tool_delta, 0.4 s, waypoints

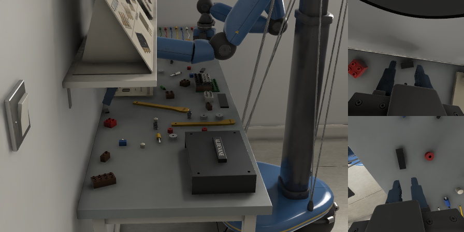R 133 666 2079, 0 100 0, -97 0 25, 22. L -242 673 1594, -41 91 -3, -1 3 100, 40. Base. Camera 1505, 0 42 91, 100 1 0

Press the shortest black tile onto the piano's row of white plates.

R500500500 L499506515510491466500 B500500500
